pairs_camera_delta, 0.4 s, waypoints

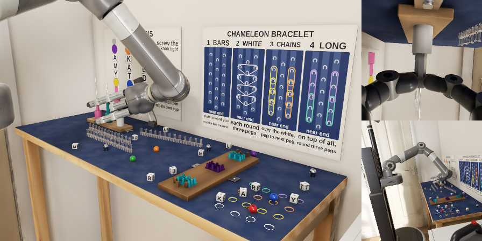R -217 -46 1153, -71 21 68, -65 21 -74, 5, tips 0 -16 159, 30 95 176, 0 12 160, -30 105 172. Base. Camera 336, 0 -97 -26

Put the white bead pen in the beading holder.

position x=+8 y=-1 z=-10 rotation rx=-0.3 ry=+0.1 rz=-0.3 grip=+12 thumb thumb_x=+0 thumb_y=-7 thumb_z=+0 index index_x=+0 index_y=+4 index_z=-2 middle middle_x=+0 middle_y=+8 middle_z=+0 ring ring_x=+0 ring_y=+3 ring_z=-2
